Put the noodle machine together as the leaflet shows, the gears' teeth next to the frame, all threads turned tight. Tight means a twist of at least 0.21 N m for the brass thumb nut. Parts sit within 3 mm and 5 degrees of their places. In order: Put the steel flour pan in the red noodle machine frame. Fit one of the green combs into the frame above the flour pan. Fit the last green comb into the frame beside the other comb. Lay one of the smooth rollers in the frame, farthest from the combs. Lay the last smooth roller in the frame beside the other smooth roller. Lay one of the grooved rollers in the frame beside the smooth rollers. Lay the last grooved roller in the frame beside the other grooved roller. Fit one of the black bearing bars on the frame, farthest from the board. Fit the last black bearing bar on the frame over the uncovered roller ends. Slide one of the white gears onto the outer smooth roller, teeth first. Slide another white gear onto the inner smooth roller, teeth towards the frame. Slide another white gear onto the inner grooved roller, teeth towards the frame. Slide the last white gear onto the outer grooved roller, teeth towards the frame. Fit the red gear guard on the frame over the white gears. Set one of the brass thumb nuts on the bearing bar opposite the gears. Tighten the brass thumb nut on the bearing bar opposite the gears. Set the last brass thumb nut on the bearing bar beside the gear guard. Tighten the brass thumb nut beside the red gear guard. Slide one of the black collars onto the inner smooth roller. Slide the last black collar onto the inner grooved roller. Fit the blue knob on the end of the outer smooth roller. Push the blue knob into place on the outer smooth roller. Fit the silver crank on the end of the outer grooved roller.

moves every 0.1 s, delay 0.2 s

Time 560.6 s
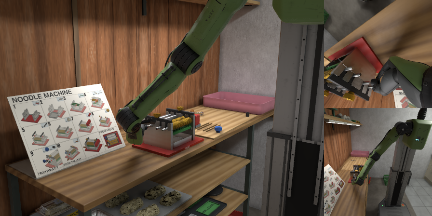C512 R480589562517492598488599510006t516533624i516563625m507545563r490543556e521515519

R501500501500500501500
R502499503500500502500
R503499504501500502500
R504499505
R504500504
R504500504501500501500
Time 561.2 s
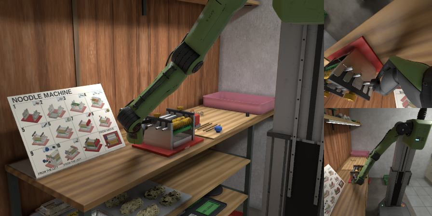C512 R481588563517492598486598511006t516533624i516563625m507545563r490543556e522515521

R504500504
R504500505
R504500505501500501500
R505500507
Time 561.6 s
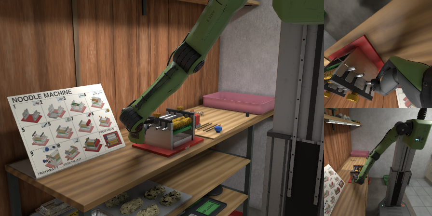C512 R483588564517491598485598512006t516533624i516563625m507545563r490543556e523515522

R506500508501500501500
R500500500500500500500
R496499494
hold
